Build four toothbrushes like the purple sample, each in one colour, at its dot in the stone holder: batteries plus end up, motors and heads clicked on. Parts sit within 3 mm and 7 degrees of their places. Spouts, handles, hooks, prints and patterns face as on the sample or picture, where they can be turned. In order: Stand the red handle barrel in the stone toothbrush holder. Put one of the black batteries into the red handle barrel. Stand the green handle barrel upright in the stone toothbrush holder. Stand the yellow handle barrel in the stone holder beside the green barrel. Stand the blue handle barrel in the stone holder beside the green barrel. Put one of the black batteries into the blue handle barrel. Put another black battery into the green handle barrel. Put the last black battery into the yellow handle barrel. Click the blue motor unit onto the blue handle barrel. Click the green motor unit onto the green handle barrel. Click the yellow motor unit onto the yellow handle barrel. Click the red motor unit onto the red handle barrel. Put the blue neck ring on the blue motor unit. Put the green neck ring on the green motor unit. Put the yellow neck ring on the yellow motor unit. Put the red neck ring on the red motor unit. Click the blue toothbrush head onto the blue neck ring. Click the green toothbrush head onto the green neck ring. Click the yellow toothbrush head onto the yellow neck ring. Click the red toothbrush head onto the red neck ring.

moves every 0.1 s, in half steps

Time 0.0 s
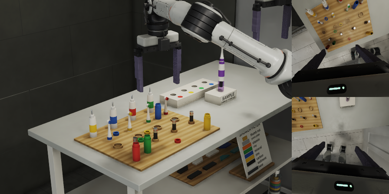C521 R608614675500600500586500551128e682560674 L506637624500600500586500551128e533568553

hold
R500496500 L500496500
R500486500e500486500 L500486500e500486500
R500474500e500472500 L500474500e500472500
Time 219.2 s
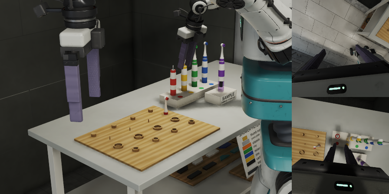C521 R533653723482597518570500571035e618566709 L466599488500600500516500599128e537530463

R444528406
R439532410
R439534412500498502500
R441536416
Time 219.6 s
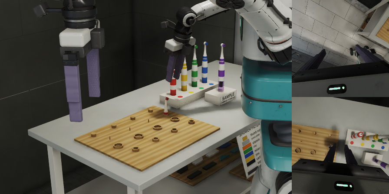C521 R520660704481596518569500572035e604573712 L466599488500600500516500599128e537530463

R452538431e428530502
R467540452
R481534477
R497530492
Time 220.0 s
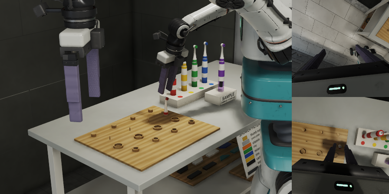C521 R513668695481596518569500572035e591578712 L466599488500600500516500599128e537530463

R502518500
R500506500
hold
hold
hold
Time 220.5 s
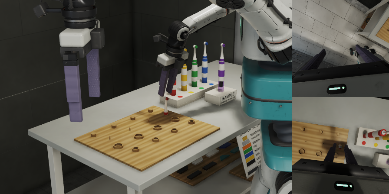C521 R513670695481596518569500572035e591579712 L466599488500600500516500599128e537530463

R500512500
R502530500
R502552500500498498500
R500568500
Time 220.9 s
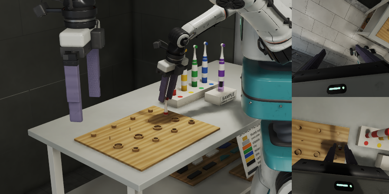C521 R514678695481597518569500573035e589581711 L466599488500600500516500599128e537530463

R502570500
R502560500
R500542500
R500526500
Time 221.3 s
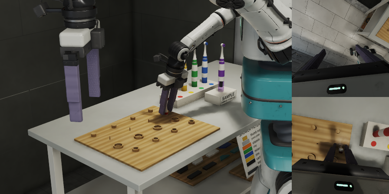C521 R514690695481597518569500573035e585586710 L466599488500600500516500599128e537530463

hold
R500502500
R500500498498500500465
hold
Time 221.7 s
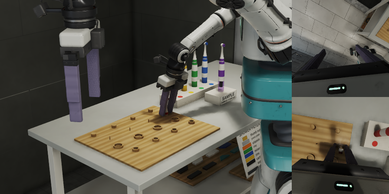C521 R514691695482597517569500573035e585587710 L466599488500600500516500599128e537530463

R500500500500500500500
hold
hold
hold
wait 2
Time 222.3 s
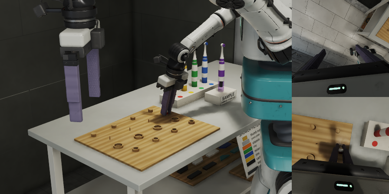C521 R514691695482597517569500573016e585587710 L466599488500600500516500599128e537530463

R498482500
R500462502
R503436512
R506418524
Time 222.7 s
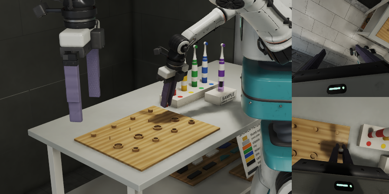C521 R514680697481597518569500573016e588583711 L466599488500600500516500599128e537530463

R509410543
R514414557
R518420567500502500500
R517426573
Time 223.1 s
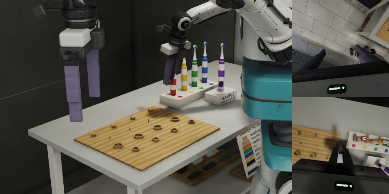C521 R518661709481597517569501572016e599575712 L466599488500600500516500599128e537530463

R517428577500502498500
R519430577
R520440571
R516452563500502500500
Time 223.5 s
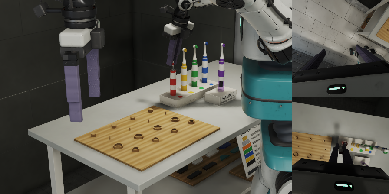C521 R522647725482597517570500572016e607571712 L466599488500600500516500599128e537530463

R511476547
R506500530
R503518514
R500524504
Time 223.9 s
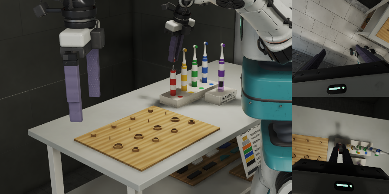C521 R523648731482597517570500571016e609570711 L466599488500600500516500599128e537530463

R500516500
hold
hold
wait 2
R498506500
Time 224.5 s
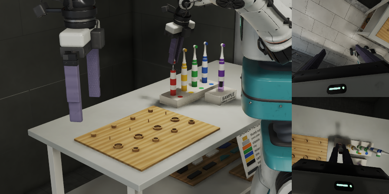C521 R523649731482597517570500571016e608570711 L466599488500600500516500599128e537530463

R498512498
R500518498
R500520500
R500518502
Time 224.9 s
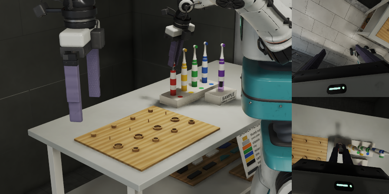C521 R523652731482597517570500571016e608571712 L466599488500600500516500599128e537530463

R502516500
hold
hold
R500504500
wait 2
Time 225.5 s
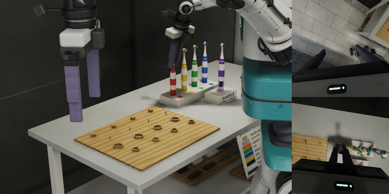C521 R523654731482597518570500571016e607571712 L466599488500600500516500599128e537530463

R502510500
R502516500
R502522500
R502528500
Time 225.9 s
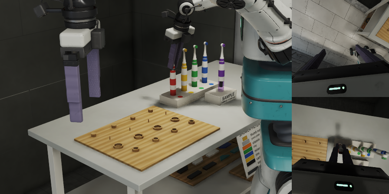C521 R522655731481597518570501571016e607571712 L466599488500600500516500599128e537530463

R504532498
R502530498
R504530498
hold
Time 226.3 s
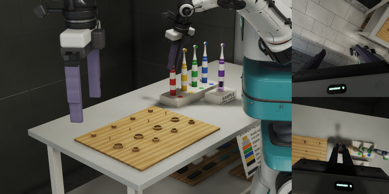C521 R522656731481596519570500571016e607571712 L466599488500600500516500599128e537530463

hold
R506522498
R506514498
R504508498
R502502498498500498519
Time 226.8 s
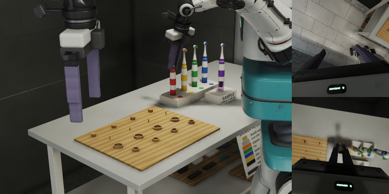C521 R522656731481597518570500571016e607571712 L466599488500600500516500599128e537530463

hold
R502502498
hold
hold
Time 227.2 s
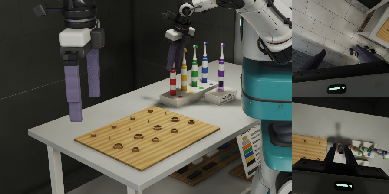C521 R523656731482597518570500571035e607571712 L466599488500600500516500599128e537530463

hold
R504484496
R513468489
R530452472
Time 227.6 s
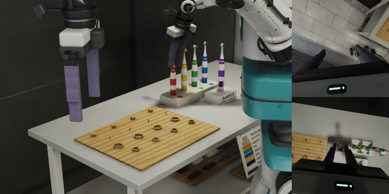C521 R525651729482597518570500571035e609570711 L466599488500600500516500599128e537530463

R545442455e553484489
R549444451e559486486
R547454453e549492485
R536470464e533494488
